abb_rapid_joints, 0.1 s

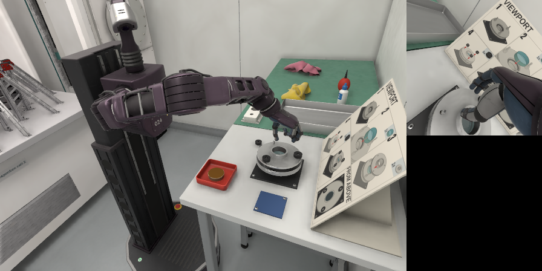R joints 111 9 -113 92 -108 57 -102, 543 89 969, 1 0 -100, 96 27 1, 39, tips 13 13 105, 20 65 106, 5 64 105, -8 34 54, -18 33 48. Torso joints 616. Base. Camera 647 -600 1432, -43 72 -54, 88 46 -10
MoveAbsJ [110.5,8.9,-113.3,92.4,-108.4,56.7,-101.8], vmax, fine, tool0;
g_MoveTo 38.5;
Set_thumb [12.8,13.5,104.7];
Set_index [20.1,64.8,105.6];
Set_middle [5.4,64.4,105.3];
Set_ring [-8.4,33.8,54.3];
Set_little [-18.0,33.1,48.3];
Set_torso [615.6];
Set_base [0.0,0.0,0.0];

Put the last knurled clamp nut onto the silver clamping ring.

MoveAbsJ [111.1,7.4,-111.5,98.8,-110.0,54.9,-103.0], vmax, fine, tool0;
g_MoveTo 38.8;
Set_thumb [12.5,14.1,105.0];
Set_index [20.1,64.1,105.8];
Set_middle [5.4,64.6,105.4];
Set_ring [-8.4,33.9,54.9];
Set_little [-18.0,33.1,48.8];
Set_base [0.0,-0.1,0.0];
